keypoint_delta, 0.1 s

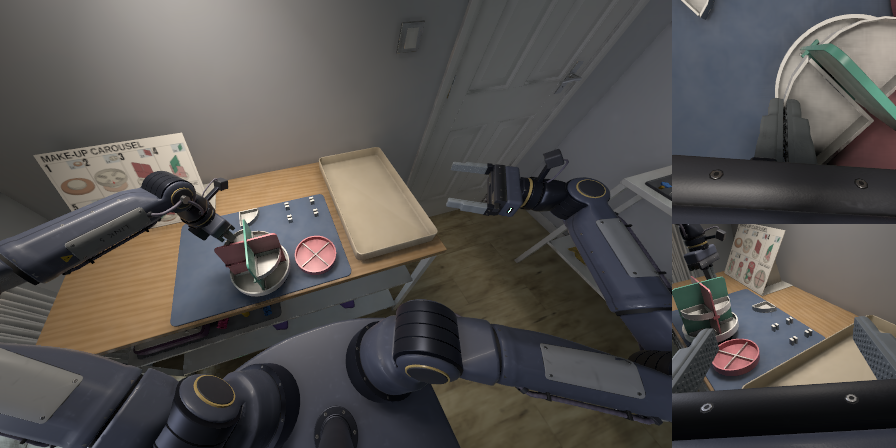R 278 365 385, -93 13 35, 34 -6 94, 110. L -304 538 351, 11 98 17, 83 0 -56, 1. Base. Camera 689, 0 81 59, 100 0 0

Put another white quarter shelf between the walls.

R500500500500500500500500500 L501503499497499503504499498
